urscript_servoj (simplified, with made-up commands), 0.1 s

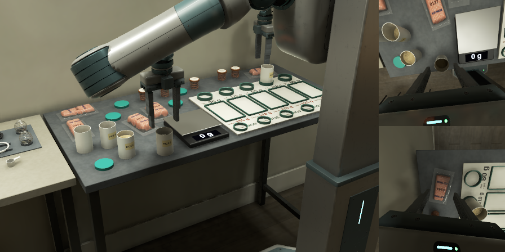R joints 70 34 -86 63 -102 75 -51, 721 -319 79, 0 0 -100, -99 16 0, 76. L joints -4 71 -23 141 57 -89 54, 312 383 120, 0 0 -100, 0 -100 0, 76. Torso joints 895. Base. Camera -828 911 761, 78 -42 -47, -48 -88 -1
right: servoj([1.2131, 0.5938, -1.5058, 1.0937, -1.7731, 1.3148, -0.8939])
right: rq_move(103)
left: servoj([-0.0654, 1.2373, -0.4088, 2.4572, 0.9907, -1.5475, 0.9508])
left: rq_move(104)
set_torso([0.895])
set_base([0.000, 0.000, 0.0000])

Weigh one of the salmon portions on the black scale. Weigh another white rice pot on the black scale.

right: servoj([1.2110, 0.5885, -1.5057, 1.0804, -1.7767, 1.3097, -0.8868])
set_base([0.000, 0.000, 0.0001])
